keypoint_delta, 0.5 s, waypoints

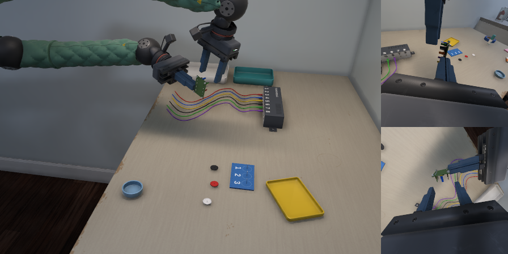R 62 381 926, -19 97 18, -68 -26 68, 49. L 10 422 934, 69 25 -68, -71 7 -70, 0. Camera 569, 1 52 85, 100 -1 0

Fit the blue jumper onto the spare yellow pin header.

R501498501479497471473496477 L500499500503509506496494493
